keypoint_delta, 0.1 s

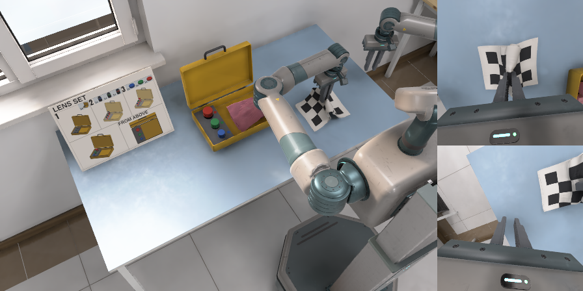R 625 1303 1230, 0 100 0, -100 0 3, 22. L 417 1360 1106, 0 100 0, -88 0 -48, 9. Base. Camera 1432, -2 84 54, 100 3 0

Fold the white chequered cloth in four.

R500500500 L500500500505499502497499498 B500500500
